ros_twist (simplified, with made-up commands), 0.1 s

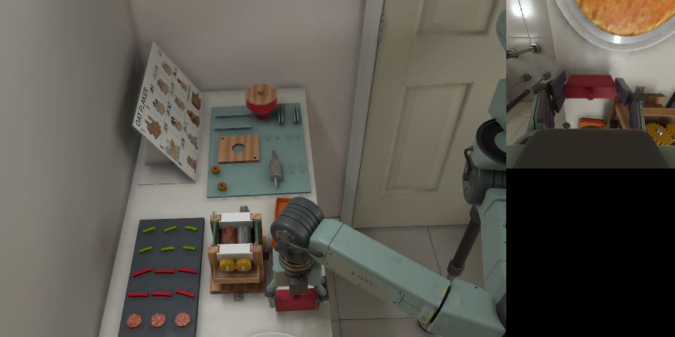R 659 105 809, 0 0 -100, 99 -14 0, 81. Camera 781 599 1728, -8 -68 -73, -98 17 -5

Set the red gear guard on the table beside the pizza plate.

twist: {linear: {x: 0.001, y: -0.001, z: -0.030}, angular: {x: 0.00, y: 0.00, z: 0.00}}
gripper: {position: 0.072}
